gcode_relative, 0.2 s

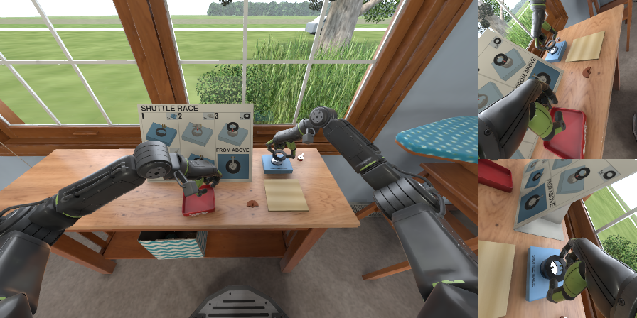R 608 -175 64, 0 -1 -100, 49 87 0, 32, tips 16 15 108, 16 79 109, 6 45 63, -10 43 56, -22 42 51. L 421 95 81, 1 -1 -100, -72 70 -1, 7, tips 18 -31 107, 18 -63 108, 6 -44 74, -10 -40 66, -21 -39 60. Base. Camera 106 0 507, 74 0 -68, -1 -100 0

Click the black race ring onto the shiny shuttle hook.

T1 G91 G1 X2.4 Y3.8 Z-3.9 A0.0 B0.0 C0.0 S17.1
T2 G91 G1 X0.0 Y0.0 Z0.0 A0.0 B0.0 C0.0 S7.0
